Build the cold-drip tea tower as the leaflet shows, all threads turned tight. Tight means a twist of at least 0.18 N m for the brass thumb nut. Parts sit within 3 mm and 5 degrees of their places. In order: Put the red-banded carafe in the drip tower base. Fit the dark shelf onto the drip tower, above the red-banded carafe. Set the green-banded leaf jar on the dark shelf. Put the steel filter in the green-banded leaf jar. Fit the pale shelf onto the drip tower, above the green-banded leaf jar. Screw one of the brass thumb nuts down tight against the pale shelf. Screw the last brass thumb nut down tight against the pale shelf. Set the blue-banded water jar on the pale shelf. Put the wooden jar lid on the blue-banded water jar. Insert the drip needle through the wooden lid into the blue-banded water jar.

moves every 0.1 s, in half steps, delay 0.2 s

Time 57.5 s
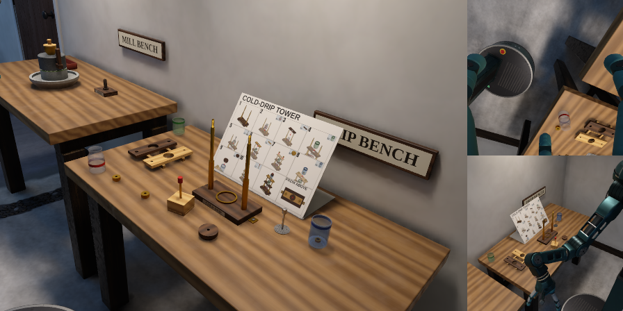C527 R298584552500600500576500565148t500416653i573542653m427542653e336538503

hold
R510504498500504500500t500506500i495497500m505497500
R524508498500510500500t500512500i490494500m510494500
R545516496500520500500i490494500m510494500
R566522491500530500500t500509500i491495500m509495500
R579528489500536500500t500506500i491495500m509495500
R586528490500538500500t500505500i491495500m509495500
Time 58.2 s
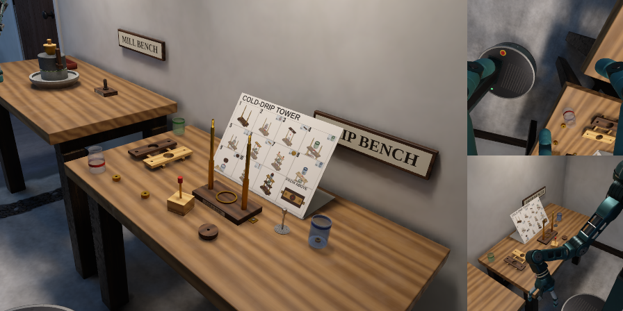C527 R304586551500600500583500556129t500427653i563536653m437536653e339541501

R586528490500538500500t500505500i491495500m509495500
R586528490500536500500t500507500i491495500m509495500
R586526490500536500500t500508500i490495500m509495500
R589526490501538499500t500508500i490494500m510494500
R589526490500538497500t500508500i490494500m510494500
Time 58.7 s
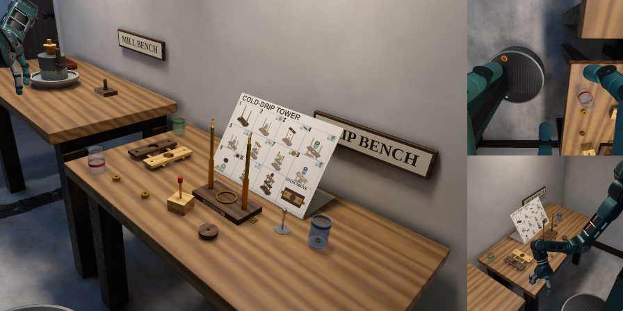C527 R328594549499600500597501524103t500437653i550529653m450529653e352551490

R587526489499538499500t500508500i491495500m509495500
R590526489500536500500t500508500i496497500m504497500
R590524489501536499500t500508500i496498500m504498500
R589524490501538499500t500510500
R587524489499538499500t500509499i486492497m514492497
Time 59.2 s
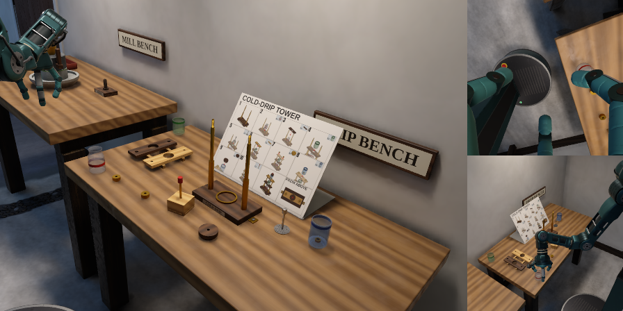C527 R352601546499600500599501489077t500449653i538522653m461522653e362556481

R589524490499536499500t500502500i499500500m501499500
R589526490500536500500t500504499i497498499m503498499
R583524490501536499500t500501500i506503501m494503501
R578522491500534497500t500501500
R561518491499526499500
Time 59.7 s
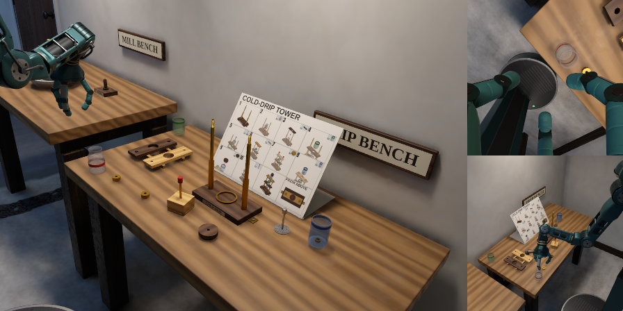C527 R376608543499600500590501455062t500458652i533519652m467519652e368558475

R542512496501518499500
R524506498501510499500
hold
hold
hold
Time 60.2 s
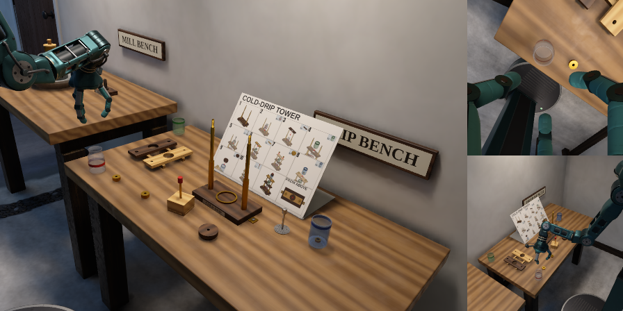C527 R388611542500600500580500440067t500458652i536521653m464521653e372558473

R500500500
R500502500
R500512500e500512500
R500528500e500528500
R500542500e500540500
R500550500e500542500
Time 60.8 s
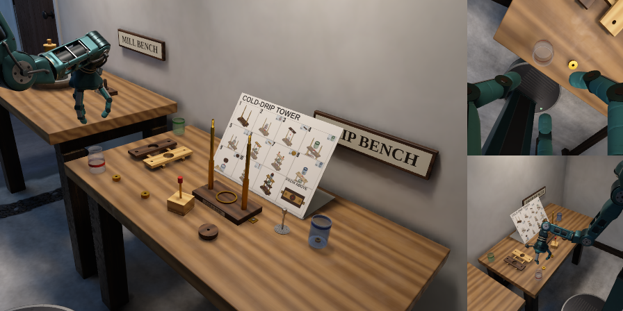C527 R388612542500600500580500440067t500458652i536521653m464521653e372559473

R500550500e500542500
R500542500e500542500
R500528500e500542500
R500512500e500524500
hold
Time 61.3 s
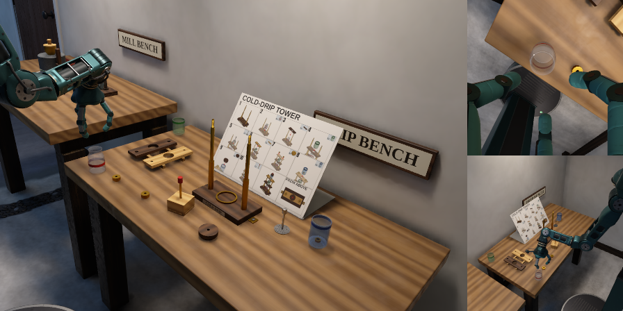C527 R388625542500600500580500440067t500458652i536521653m464521653e372570473

hold
hold
hold
R499510504
R497522509
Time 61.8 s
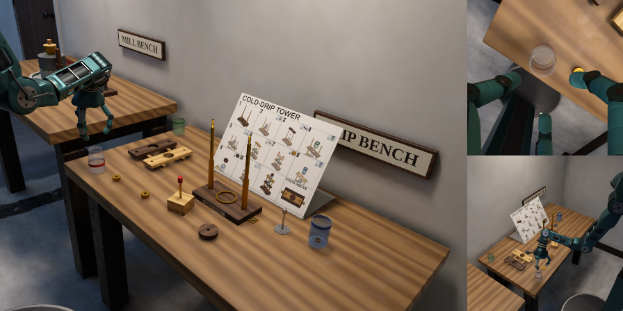C527 R388626542500600500580500440067t500458652i536521653m464521653e372573473

R496532513
R498534514
R499530513
R497520509
R497510506500500500500
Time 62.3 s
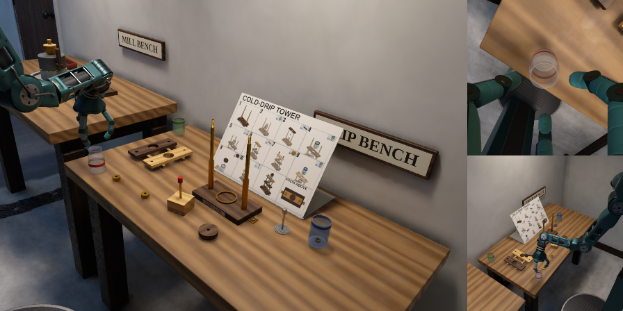C527 R388633545500600500580500440067t500458652i536521653m464521653e372572475

hold
R500500500
hold
R501502499
R501512499
R500524500
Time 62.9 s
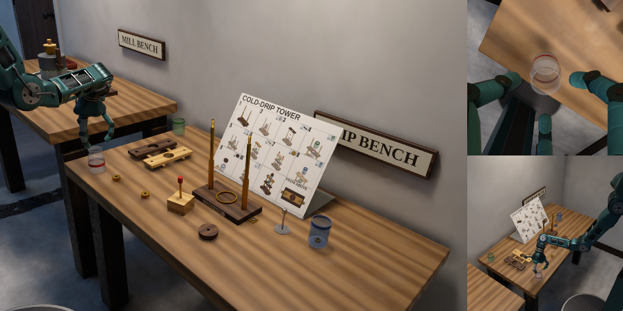C527 R387635545500600500580500440067t500458652i536521653m464521653e373571476

R500536500
R500540500
R500534500
R500524500
R500514500
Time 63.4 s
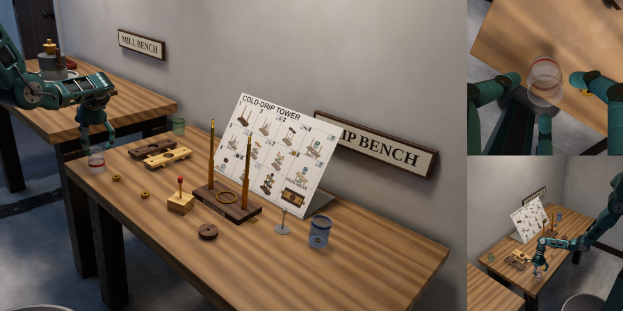C527 R387643545500600499580500440067t500458652i536521653m464521653e373571477

hold
hold
hold
Rt500506500i495497500m505497500
Rt500511500i490494500m510494500
Rt500512500i489494500m511494500
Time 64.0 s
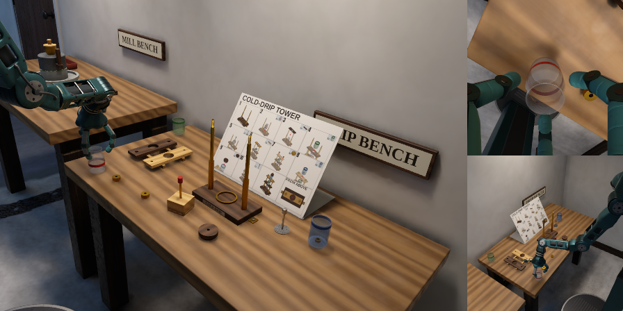C527 R387646545500600500580500440067t500458652i536521653m464521653e374571478

Rt500512500i489494500m511494500
Rt500503499i497498499m503498499
Rt500507498i491495497m509495497
Rt500511496i486492494m514492494
Rt500514496i483490493m517490493
Rt500512495
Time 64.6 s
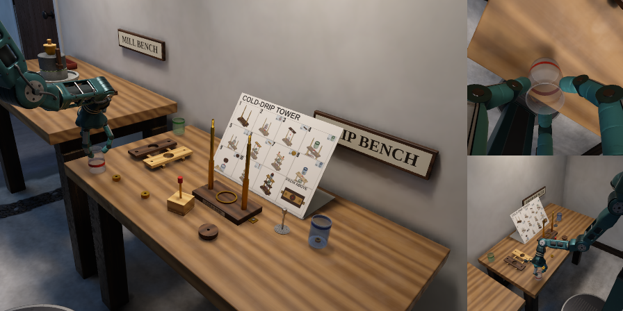C527 R387646545500600500580500440040t500472652i525514652m475514652e373571478

Ri485491493m515491493
R499488499t500512495
R500470497
R493450487500506500500
R481430474500512500500
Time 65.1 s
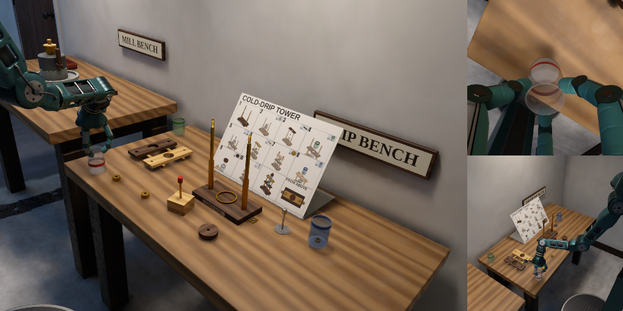C527 R387645545500600500580500440037t500473652i523513652m477513652e373571477

R469418460500516500500
R463416449500520500500
R460420440500522500500
R457424438500522500500
R456428436497522500500
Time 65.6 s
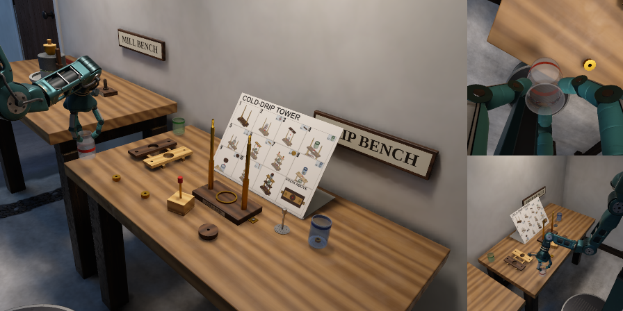C527 R382626537500600500572500431037t500473652i523513652m477513652e367575465

R453430436497520500500
R456434439499518501500
R460440443500518500500
R469450454500516500500
R478466468499510501500
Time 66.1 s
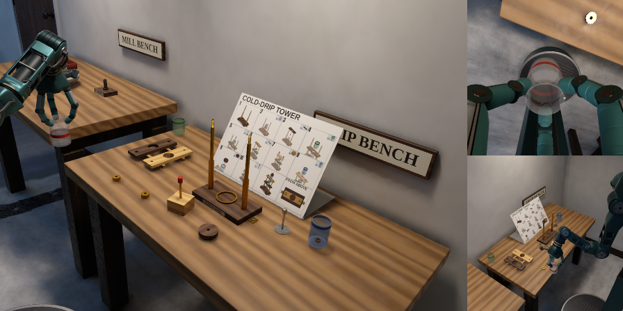C527 R370607520500600500558500418037t500473652i523513652m477513652e360577449

R487480482499506501500
hold
hold
hold
hold
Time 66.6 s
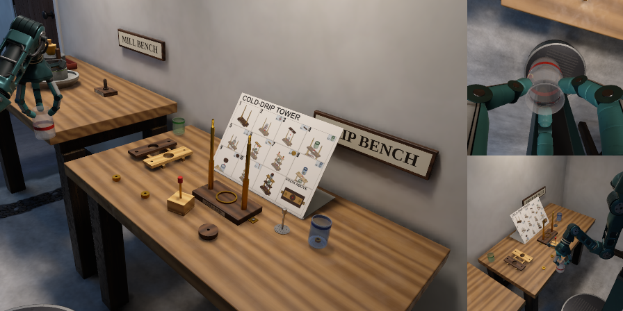C527 R364599513500600500550500413037t500473652i523513652m477513652e358577444

hold
B505500494
B513500482
B522499469
B530499457
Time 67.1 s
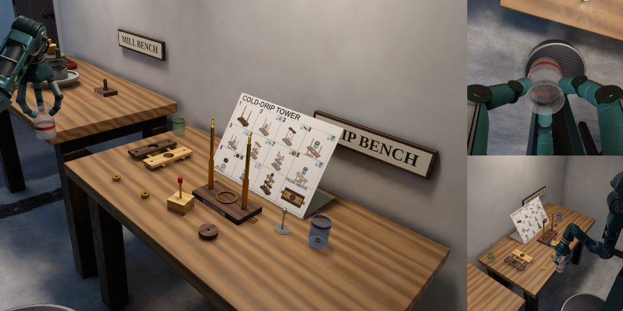C527 R366599513500600500549500413037t500473652i523513652m477513652e359577445

B538498448
B545498439
B550497432
B553496427
R504500498 B556496423
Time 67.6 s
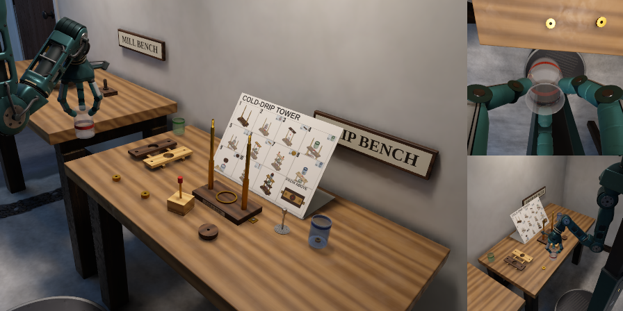C527 R396599519500600500532500405037t500473652i523513652m477513652e374577452

B556496424
B555496425
B552496429
B548497436
B542497444
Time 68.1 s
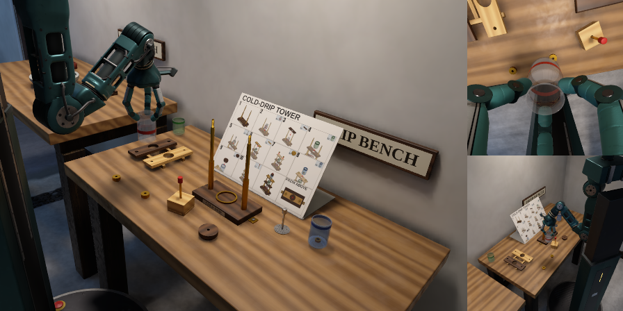C527 R444599517500600500504500400037t500473652i523513652m477513652e403577459

R496498499 B536498452
B528498462
Ri486490493m514491493 B519499474
Ri486490493m514491493 B510499487
R494496502i486490493m514491493 B503499499
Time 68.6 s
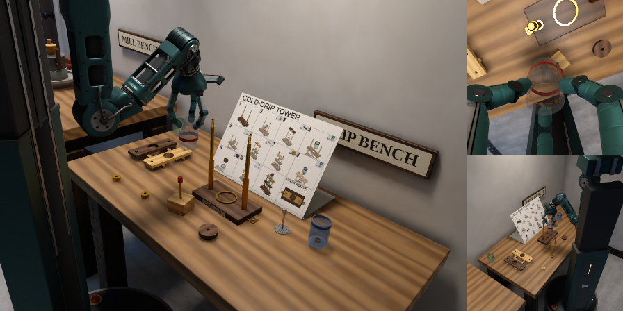C527 R474599507500600500485500401037t500473652i523513652m477513652e424577458

Ri486490493m514491493 B500499508
R496498502i486490493m514491493 B499499517
Ri486490493m514491493 B500499526
Ri486490494m514491494 B500499535
Ri486490494m514491494 B500499544
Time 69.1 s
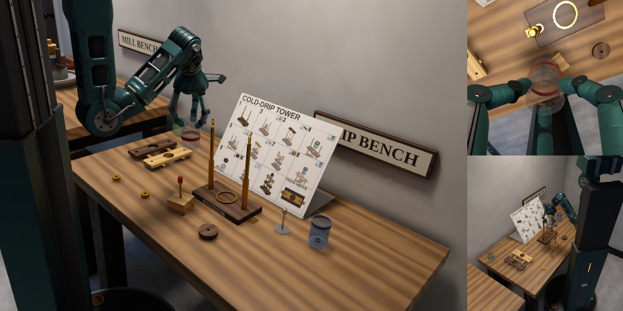C527 R473599509500600500488500401037t500473652i523513652m477513652e427577459

R498500502i486490494m514491494 B500499553
Ri486490493m514491494 B500499559
Ri486490493m514490494 B500499566
Ri486490493m514490494 B500499571
Ri486490493m514490493 B501499575
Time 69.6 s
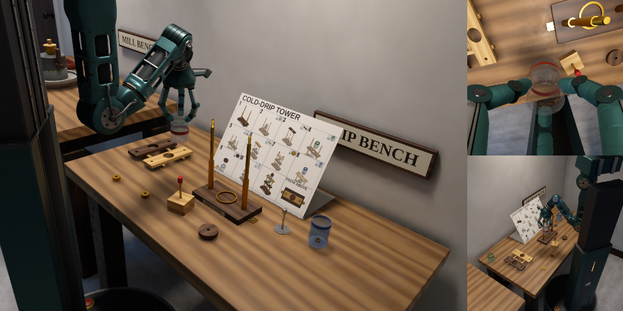C527 R462599521500600500506500400037t500473652i523513652m477513652e427577462

Ri486490493m514490493 B501499578
Ri486490493m514490493 B501499581
Ri486490493m514490493 B500499583
Ri486490493m514490493 B500499582
Ri486490493m514490493 B501499580
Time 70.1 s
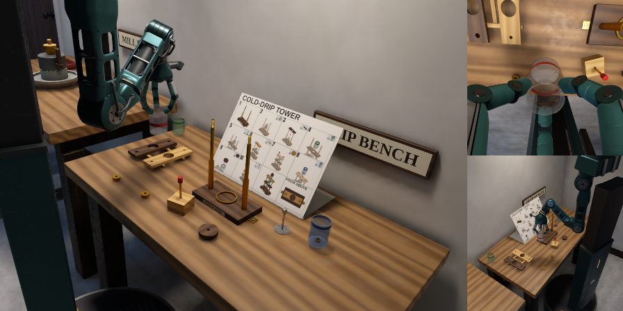C527 R443599533500600500535500406037t500473652i523513652m477513652e425577466

Ri486490493m514490493 B501499578
Ri486490493m514490493 B501499576
Ri486490493m514490493 B501499571
Ri486490493m514490493 B501499564
Ri486490493m514490493 B501499558
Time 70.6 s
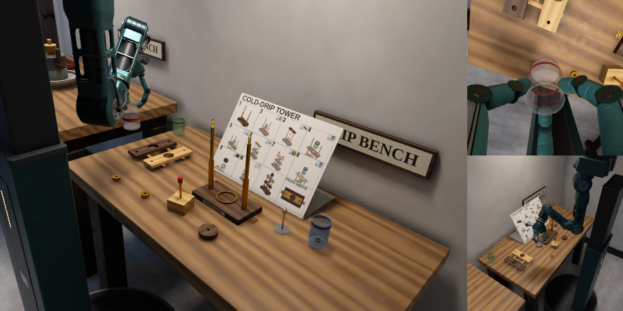C527 R420599540500600500561500421037t500473652i523513652m477513652e423577470

Ri486489493m514490493 B501499551
Ri486489493m514490493 B501499543
Ri486489493m514490493 B501499534
Ri486489493m514490493 B501499526
R502500499i486489493m514490493 B500499517
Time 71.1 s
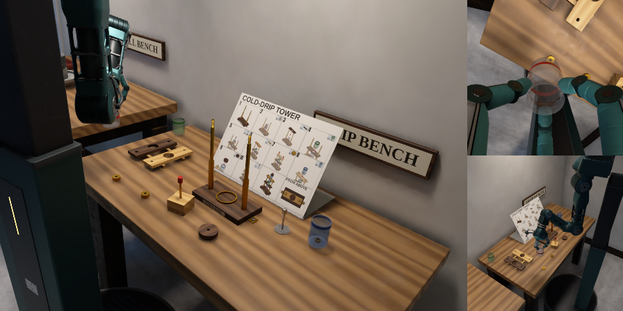C527 R404599540500600500575500434037t500473652i523513652m477513652e420577473

R503500501i486489493m514490493 B500499507
Ri486489493m514490493
Ri486489493m514490493
Ri486489493m514490493
Ri486489493m514490493
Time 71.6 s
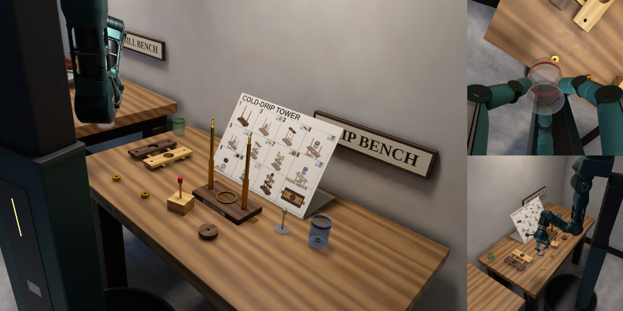C527 R401599540500600500578500437037t500473652i523513652m477513652e420577474

Ri486489493m514490493
Ri486489493m514490493
Ri486489493m514490493
Ri486489493m514490493
Ri486489493m514490493
R503500501i486489493m513490493 B500500500
R517500503500506500500i486489493m513490493
R536500505500514500500i486489493m513490494
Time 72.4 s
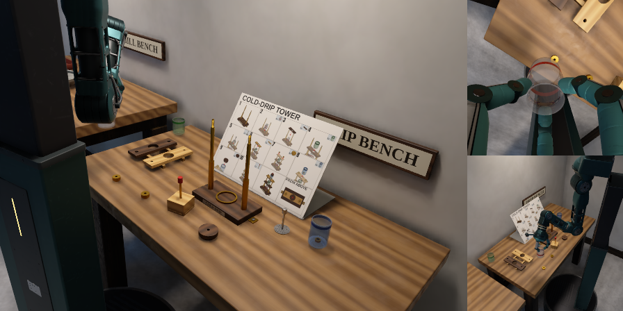C527 R401599540500600500578500437037t500473652i523513652m477513652e420577474

R563502505500522500500i486489493m513490494
R583502502500530500500i486489493m513490494
R595502494500534500500i486489493m513490494
R599502488499536498500i486489493m513490494
R597500480499538498500i486489493m513490494
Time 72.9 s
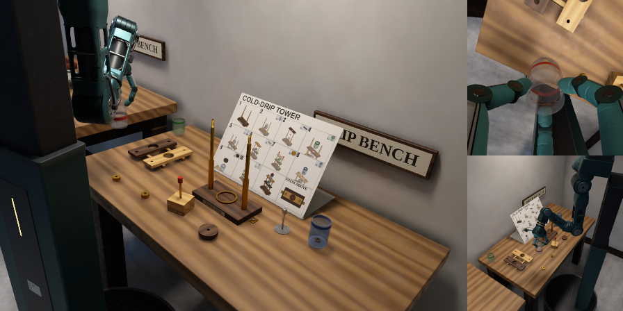C527 R414599541499600500567500426037t500473652i523513652m477513652e419577473

R593498472499538498500i486489493m513490494
R592496464499536498500i486489493m513490494
R590496456499536498500i486489493m513490494
R588494448499536498500i486489493m513490494
R585494441499536498500i486489493m513490494
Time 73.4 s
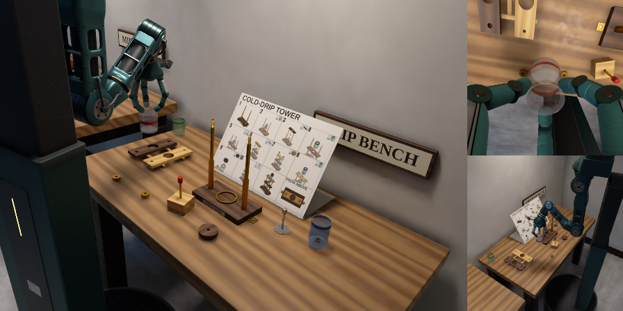C527 R439599535499600500538500407037t500473652i523513652m477513652e416577472

R581496434499536498500i487489493m513490494
R579496428498536496500i487489493m513490494
R577498425498536496500i487489493m513489494
R573502422497536499500i487489493m513489494
R571510423497536499500i487489493m513489494
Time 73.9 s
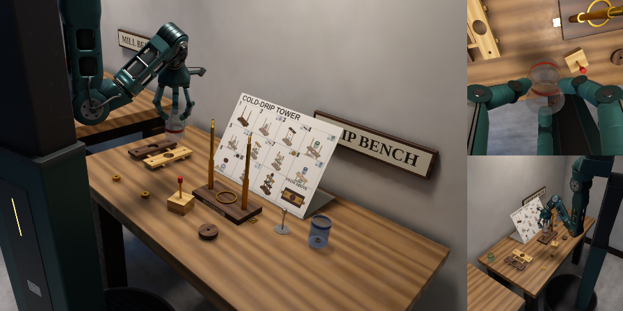C527 R462598519499600501505501400037t500473652i523513652m477513652e414577475

R571518426497536499500i487489493m513489494
R570530439499536498500i487489493m513489494
R571542454499538498500i487489493m513489494
R569558477497536499500i487489494m513489494
R567572501497534499500i487489494m513489494
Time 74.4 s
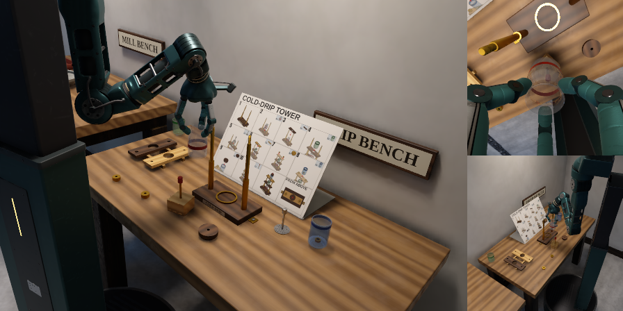C527 R481602499499600501471501404037t500473652i523513652m477513652e419577478

R561582524499528498500i487488493m513489493
R553586536499524498500i487488493m513489494
R541582538499518498500i487488493m513489494
R529576533501512497500i487488493m513489494
R515560522501506497500i487488493m513489494
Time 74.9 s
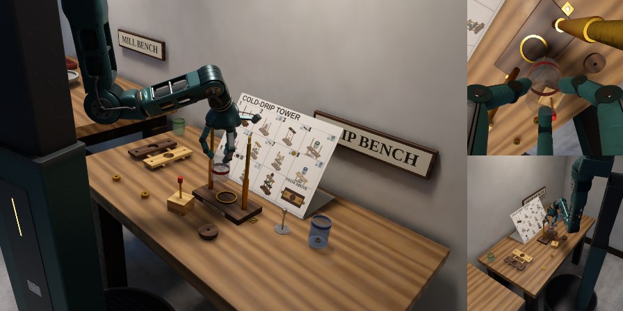C527 R498622500499600500445499417037t500473652i523513652m477513652e425577478

R505542511i487488493m513489494
R502522504i487488493m513489494
Ri487488493m513489494
Ri487488493m513489494
Ri487488493m513489494
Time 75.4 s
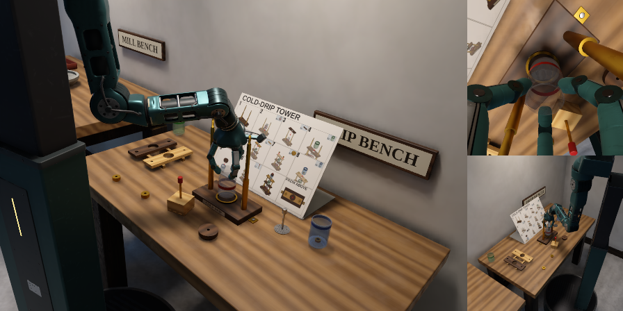C527 R502636504500600500440500420037t500473652i523513652m477513652e427577479

Ri487488493m513489494
R500504504i487488493m513489494
R499506507i487488493m513489494
R501508506i487488493m513489494
R500508504i487488493m513489494
R501510502i487488493m513489494
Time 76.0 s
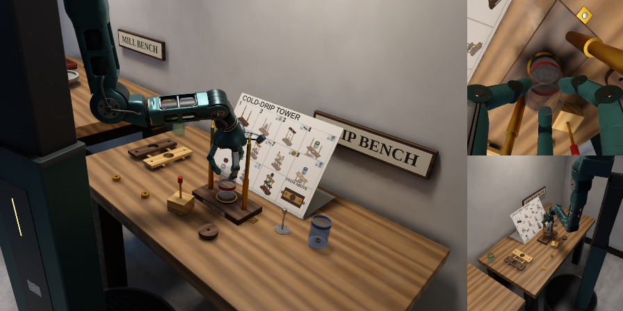C527 R502637505500600500440500420037t500473652i523513652m477513652e427577479

R500510500i487488493m513489494
R499508498i487488493m513489494
R500508500i487488493m513489494
R500508500i487488493m513489494
R500508500i487488493m513489494
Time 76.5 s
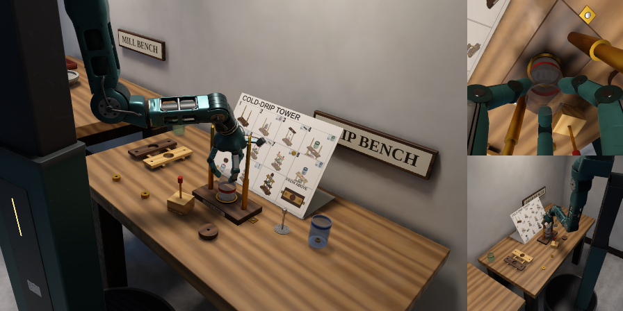C527 R502639506500600500440500420037t500473652i523513652m477513652e427577479

Ri487488493m513489494
Ri487488493m513489494
R498504501t500513495i487488493m513489494
Ri487488493m513489494
Rt500511496i489490495m511490495
Rt500504498i495496498m505496498
R498502501t500499500i501500500m499500500
R498500501t500499500
R500498500t500498500i501501500m498501500
R500486500t500498500i501501500m498501500
